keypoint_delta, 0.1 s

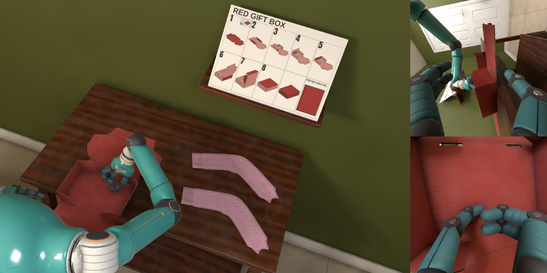R -176 1437 976, -36 90 -23, -88 -25 40, 0, tips 0 1 145, 12 11 108, -12 12 108. L -405 1415 865, 98 2 -20, 2 98 21, 94, tips 0 56 145, 12 -55 146, -12 -55 146. Base. Camera 1455, 10 74 66, 99 -13 0

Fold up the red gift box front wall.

R499512499512502494492497503t500482508i500501500m500501500 L510516495506493502494485497t500500500i500499500m500500500 B500500500
